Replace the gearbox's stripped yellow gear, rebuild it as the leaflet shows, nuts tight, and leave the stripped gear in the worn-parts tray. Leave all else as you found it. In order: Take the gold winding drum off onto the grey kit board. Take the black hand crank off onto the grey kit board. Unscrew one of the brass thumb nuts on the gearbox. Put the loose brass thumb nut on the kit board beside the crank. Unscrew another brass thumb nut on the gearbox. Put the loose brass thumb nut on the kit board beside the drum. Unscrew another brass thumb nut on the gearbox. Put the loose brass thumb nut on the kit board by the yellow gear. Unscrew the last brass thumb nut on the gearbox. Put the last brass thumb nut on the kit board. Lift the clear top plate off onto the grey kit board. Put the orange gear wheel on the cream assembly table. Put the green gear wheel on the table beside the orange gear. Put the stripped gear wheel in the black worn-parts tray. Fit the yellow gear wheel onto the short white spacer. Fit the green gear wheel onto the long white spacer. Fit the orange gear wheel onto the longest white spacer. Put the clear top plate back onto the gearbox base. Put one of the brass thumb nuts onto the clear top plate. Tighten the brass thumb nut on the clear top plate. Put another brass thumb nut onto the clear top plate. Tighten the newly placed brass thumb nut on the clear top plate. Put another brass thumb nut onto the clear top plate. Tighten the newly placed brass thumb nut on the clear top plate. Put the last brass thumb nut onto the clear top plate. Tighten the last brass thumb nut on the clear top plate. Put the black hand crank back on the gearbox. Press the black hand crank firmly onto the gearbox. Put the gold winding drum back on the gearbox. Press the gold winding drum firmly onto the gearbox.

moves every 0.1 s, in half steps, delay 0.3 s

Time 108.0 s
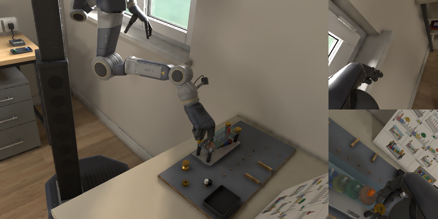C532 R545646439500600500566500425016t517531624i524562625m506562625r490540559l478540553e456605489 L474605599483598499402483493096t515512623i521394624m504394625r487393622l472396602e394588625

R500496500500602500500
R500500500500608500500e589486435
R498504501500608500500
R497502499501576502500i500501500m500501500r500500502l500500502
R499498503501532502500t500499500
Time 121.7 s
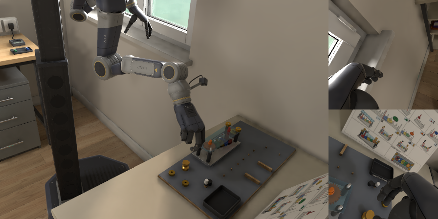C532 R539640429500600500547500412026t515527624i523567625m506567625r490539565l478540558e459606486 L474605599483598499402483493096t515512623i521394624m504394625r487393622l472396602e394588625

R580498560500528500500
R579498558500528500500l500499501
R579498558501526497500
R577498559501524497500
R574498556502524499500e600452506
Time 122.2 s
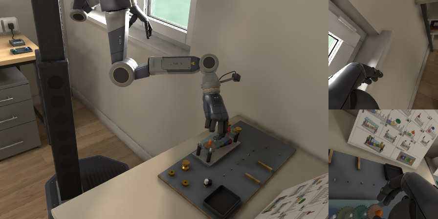C532 R562640445499600499521499402026t515527624i523567625m506567625r490540566l479540559e481602474 L474605599483598499402483493096t515512623i521394624m504394625r487393622l472396602e394588625

R562500548502522499500
R545502535500520500500
R524506519500514500500
R509508507502508499500
R500506500
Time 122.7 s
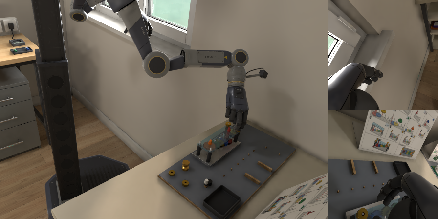C532 R582640460500600499498499400026t515527624i523567625m506567625r490540566l479539560e506590476 L474605599483598499402483493096t515512623i521394624m504394625r487393622l472396602e394588625

hold
hold
hold
R498510501499500498500i500501500
R498520501t500505499i500498500m500497499r500500499l500501499
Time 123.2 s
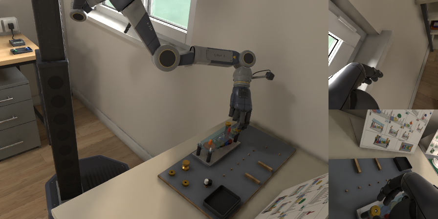C532 R584642462500600500492500400026t515527624i523567625m506567625r490540566l479539560e508588477 L474605599483598499402483492096t515512623i521394624m504394625r487393622l472396602e394588625

R496520499t500501500i500499500m500499500r500500501l501500500
R497514499t500504500m500498500r500500499l500500499
R497508499t500500501i500498501m500498501r500500501l500500501
Rt500503500i500496500m500496500
R498500501500498500500t500498500i500495500m500496500
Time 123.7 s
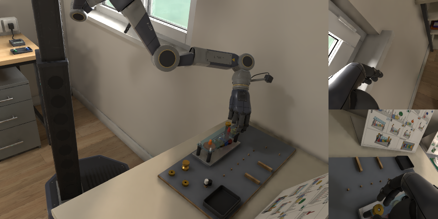C532 R584646462500600500492500400022t515529624i523566625m506566625r490540566l479539559e508588478 L474605599483598499402483493096t515512623i521394624m504394625r487393622l472396602e394588625

R498498501500490500500t500503499i500498499m500499499
R498498501500454500500t500508498i500497499m500497499r500500498l501500498
R498496501500414500500t501513497i499496499m500495498r500500497l501500497
R496496499502396499500t501510498m500496498
R497496499502392499500t500510497i499496499m500495498r500500497l501500497e412536468
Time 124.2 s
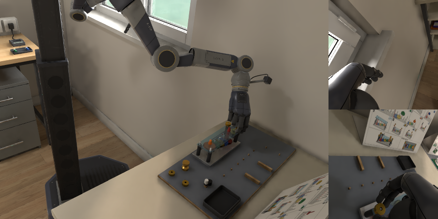C532 R584646462500600500500500400017t515530624i523563625m506563625r490540566l478539560e504591476 L474605599483598499402483493096t515512623i521394624m504394625r487393622l472396602e394588625

R501496497499398498500t499511497i499494498m500494498r500500497
R501496496499404498500l500500498e449512472
R501498497499434498500t500505498i500498499m500498499r499500500l500501500
R499500498t501500500i500501501m500501500r500500502l500500502
R499498498502528499500t500499500i500503501m500503500l500500502e509502520
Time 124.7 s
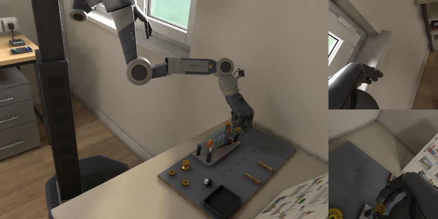C532 R584646462499600500582501443014t516532624i523562625m506562625r490540562l479539556e482600469 L474605599483598499402483492096t515512623i521394624m504394625r487393622l472396602e394588625

R501496497502574499500t500498500i500504500m500504500e534498541
R500498500500600500500m500503500
R499498503498608501500
R498498501498610501500
R496498501500610500500t498500500r500500503l500500502
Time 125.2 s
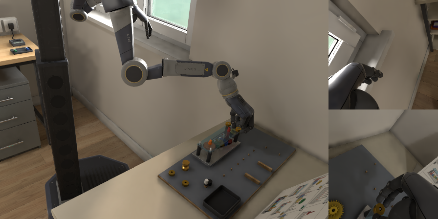C532 R584646462500600501572501431021t516529624i523565625m506565625r490540563l479539557e488599474 L474605599483598499402483493096t515512623i521394624m504394625r487393622l472396602e394588625

R496498501500582500500t498503500i500496500m500496500
R497500499498536501500
hold
Rt501504499i500501500m500500499r500500499
R498496501500470500500t501509498i500499500m500498499r500500497l500500498
